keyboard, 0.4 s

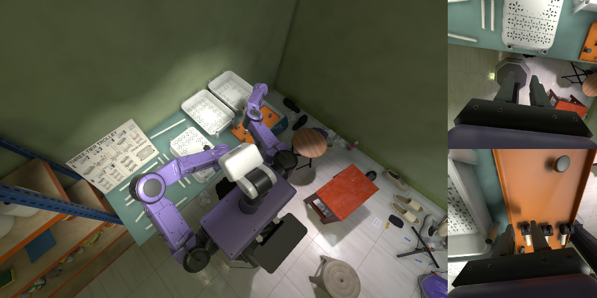R 190 1176 862, -7 99 -8, 74 0 -67, 34. L -47 983 374, -11 99 12, 76 1 65, 33. Base. Camera 1259, -2 90 44, 100 2 0

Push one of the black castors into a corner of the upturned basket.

R> f24 s4 k5 j5 x1
